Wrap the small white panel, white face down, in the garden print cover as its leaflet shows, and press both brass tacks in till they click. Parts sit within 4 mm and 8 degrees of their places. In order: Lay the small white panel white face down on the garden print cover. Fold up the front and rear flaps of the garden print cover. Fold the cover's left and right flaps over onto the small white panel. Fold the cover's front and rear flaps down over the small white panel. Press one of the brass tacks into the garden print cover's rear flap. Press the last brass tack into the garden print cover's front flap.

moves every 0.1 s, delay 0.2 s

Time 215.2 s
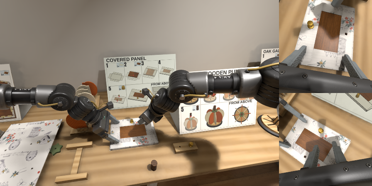C538 R502620353461586532563500578036e586540315 L470632345558581507512500401100e376554319

R552503473
R552502473499501500500
R551501473e549499468
R551501473e548500464
R551502473e547501460
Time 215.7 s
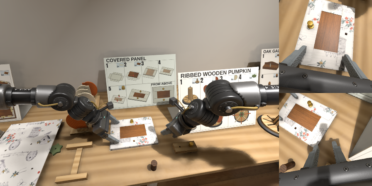C538 R528621339461586532563499578036e612540304 L470632345558581507512500401100e376554319

R550502473
R545503476
R537504482
R520508492
R504510501
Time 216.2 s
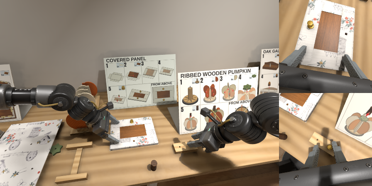C538 R553622325461586532563500577036e635541284 L470632345558581507512500401100e376554319

hold
R497503503
R499500501500501500500
hold
R500500501
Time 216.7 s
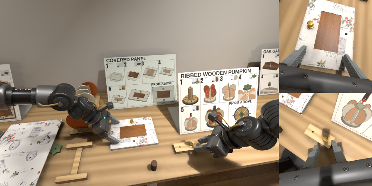C538 R558625324461586532563500577036e639544279 L471632345558581507512500401100e376554319

R498502503
R495504506
R492507509
R490509510
R491510509
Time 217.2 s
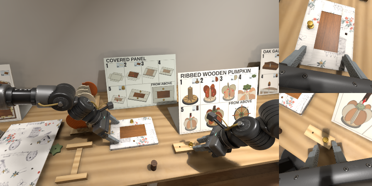C538 R557625325461586532564500577036e638544281 L470632345558581507512500401100e376554319

R494510506
R497508503
hold
hold
hold
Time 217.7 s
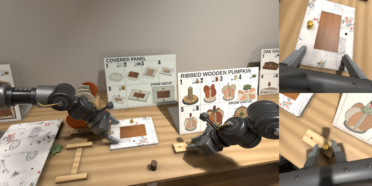C538 R553630328461586532564500577036e634547285 L470632345558581507512500401100e376554319

R500501500499500500464
hold
R500500501
hold
hold
hold
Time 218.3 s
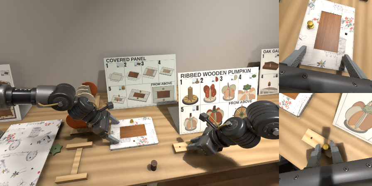C538 R553630328461587532564500577019e634547286 L470632345558581507512500401100e376554319

R500498501
R500494500500499500500
R499488499e498487500
R498483498
R486484499
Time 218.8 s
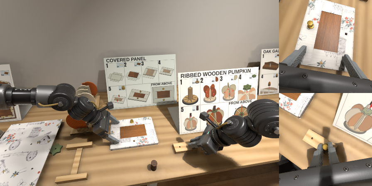C538 R553628328461587532563500577015e634547285 L470632345558581507512500401100e376554319

R467492501
R451499504
R442502505
R441502504e443495542
R440502504e440494538
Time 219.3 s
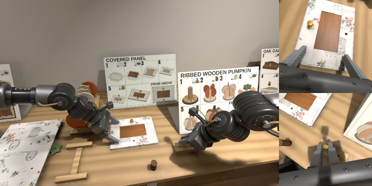C538 R539623328461587531563500577015e625541294 L470632345558581507512500401100e376554319

R440502505
R441502505
R444502504
R449502503
R461503503
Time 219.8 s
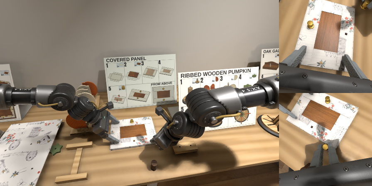C538 R509624330461587531563500577015e596539312 L471632345558581507512500401100e376554319

R478506502
R491507501
R498505501
hold
hold
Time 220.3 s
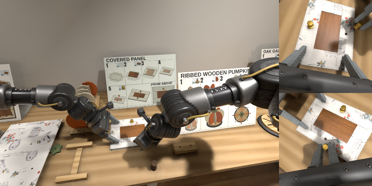C538 R495626330461587531563500577015e578542317 L471632345558581507512500401100e376554319

hold
R497501504e494498501
R493503507
R489505510
R489507510
R493508508
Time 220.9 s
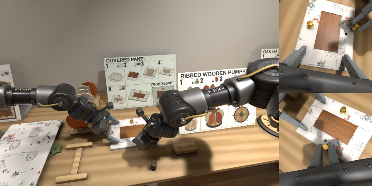C538 R493627332461587531563500577015e577542318 L470633345558581507512500401100e376555319

R497509504
R499509501
R500508500
R500507500
R500506501
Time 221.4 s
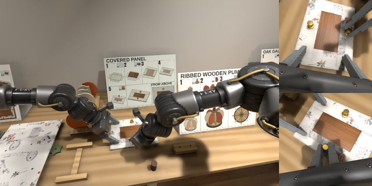C538 R490631334461587531563500577015e574546318 L470633345558581507512500401100e376555319

R500506501500500499500
hold
hold
R501505501
R501502501
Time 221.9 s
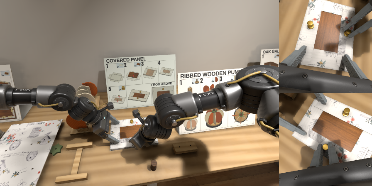C538 R490632335461586532563500577015e574547319 L470633346558581507512500401100e376555319

R501498501
hold
R500497501
hold
hold
hold
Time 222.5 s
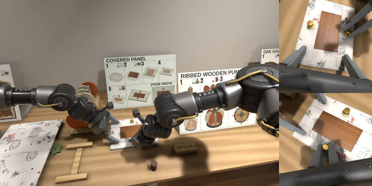C538 R490632334462587531563500578015e573546318 L471633345558581507512500401100e376555319

R500500500500500501525
hold
R501494500 L499502501
R502487500 L499495501
R505476498 L498483500
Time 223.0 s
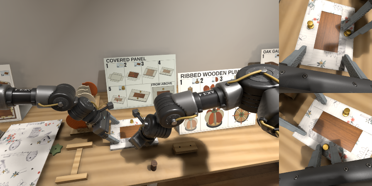C538 R490632334462587531563500578022e573546318 L471633345558581507513500401100e376555319

R511468495 L496471499
R522463493e521467491 L491461498
R531464492e530467487 L488457498
R534468492 L487459498
R531473493 L488466498
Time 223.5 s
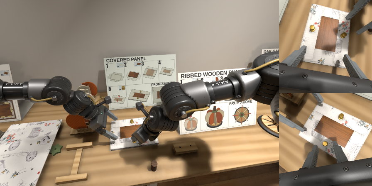C538 R493621333461587532563500578040e579536316 L469625345557582507513500401100e374549316

R523480495 L491476499
R514488497 L494485499
R507495499 L497493500e498491497
L499498500e499496499
Le500498500
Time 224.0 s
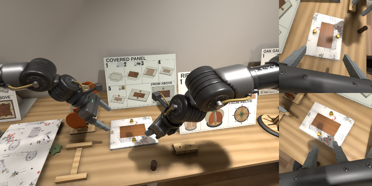C538 R508606330461587532563500578040e593525310 L463607344557582508513500401100e368541311

hold
hold
hold
hold
hold
R500499499
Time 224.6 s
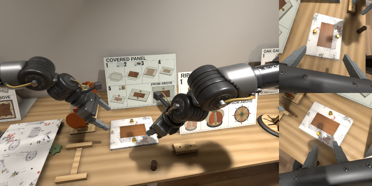C538 R509606330461587531563500578040e593525309 L463606344557582508513500401100e369539311

hold
R500500499
hold
hold
hold
hold
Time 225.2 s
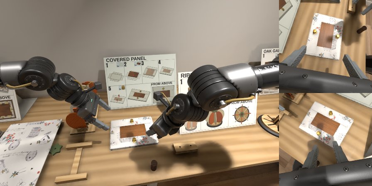C538 R509606329461587531563500578040e593525309 L463606344557582508513500401100e369539311

hold
hold
hold
hold
hold
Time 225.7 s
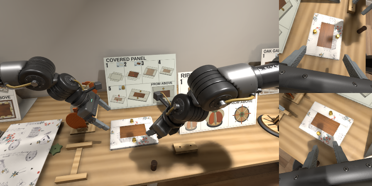C538 R509606329461587531563500578040e593525309 L463606344557582508513500401100e369539311

done
